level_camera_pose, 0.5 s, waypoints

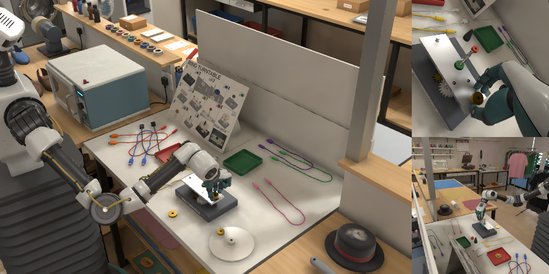R -15 1005 1167, 0 100 -1, 40 1 92, 29, tips 15 25 124, 24 69 126, 6 69 125, -10 40 66, -21 40 59. Camera 1955, -2 55 83, 100 5 0
R496751542500600499540501592029t500500500i500500500m500500500r500500500l500500500

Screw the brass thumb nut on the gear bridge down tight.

R497751542500600499467501594020t500502500i500496500m500492500
